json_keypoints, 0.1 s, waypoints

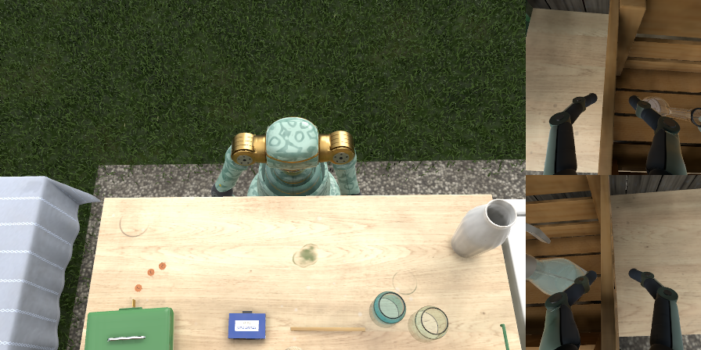R 463 -134 432, 69 0 -72, 0 -100 0, 32, tips 0 -22 96, 0 21 96. L 530 257 433, 58 0 -82, 0 -100 0, 32, tips 0 21 96, 0 -22 97. Camera 877 10 2382, -41 -7 -91, -2 100 -7
{"right": {"points": [380.3, -133.9, 519.2, 463.1, -107.7, 432.4, 463.1, -160.0, 432.4], "thumb": [0.0, -22.5, 96.1], "index": [0.0, 20.7, 96.4]}, "left": {"points": [461.0, 257.3, 530.8, 530.1, 231.5, 432.6, 529.9, 283.5, 432.6], "thumb": [0.0, 21.3, 96.4], "index": [0.0, -21.5, 97.1]}}

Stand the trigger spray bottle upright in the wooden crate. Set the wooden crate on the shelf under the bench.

{"right": {"points": [378.7, -134.8, 524.7, 461.4, -101.0, 438.0, 462.0, -167.2, 438.0], "thumb": [0.0, -29.8, 96.2], "index": [0.0, 29.6, 96.4]}, "left": {"points": [459.9, 256.6, 536.3, 529.0, 224.6, 437.9, 528.4, 289.8, 437.9], "thumb": [0.0, 29.3, 96.5], "index": [0.0, -29.0, 97.1]}}
